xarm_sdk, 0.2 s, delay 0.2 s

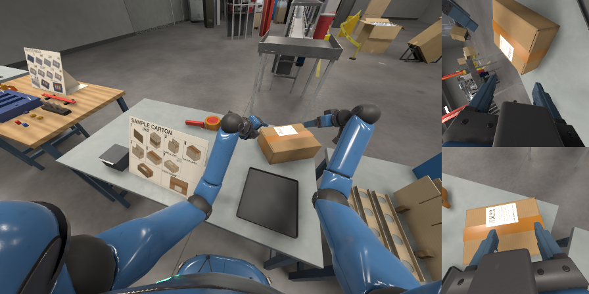R 734 -360 228, 67 22 -71, 32 -95 0, 70. L 642 -89 235, 63 -52 -58, -21 61 -77, 70. Base. Head 8 47. Camera 109 10 671, 68 9 -73, 13 -99 0
right.set_servo_cartesian([733.8, -359.9, 227.9, 179.8, -45.0, 18.8])
right.set_gripper_position(631)
left.set_servo_cartesian([642.0, -89.5, 234.6, -127.1, 15.8, -141.1])
left.set_gripper_position(630)
base.move(0.0, 0.0, 0.0)
head.move(7.7, 46.9)

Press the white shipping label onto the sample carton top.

right.set_servo_cartesian([686.3, -407.3, 252.5, 180.0, -44.8, 18.9])
left.set_servo_cartesian([573.7, -56.5, 258.9, -127.2, 15.5, -141.7])
base.move(0.2, -0.1, 0.0)
head.move(7.6, 46.9)
